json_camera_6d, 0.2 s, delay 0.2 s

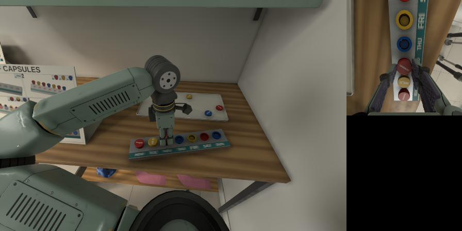R -28 76 466, 0 71 70, 14 70 -70, 35. Base. Head 6 45. Camera 1247, 0 -71 -70
{"arm": {"position": [-0.028, 0.076, 0.466], "rotation": [0.990, -0.095, 0.102, 0.139, 0.697, -0.703], "gripper": 0.035}, "base": [0.000, 0.000, 0.000], "head": [0.105, 0.777]}

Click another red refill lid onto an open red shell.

{"arm": {"position": [-0.028, 0.086, 0.477], "rotation": [0.990, -0.100, 0.096, 0.139, 0.696, -0.704], "gripper": 0.000}, "base": [0.000, 0.000, 0.000], "head": [0.106, 0.776]}
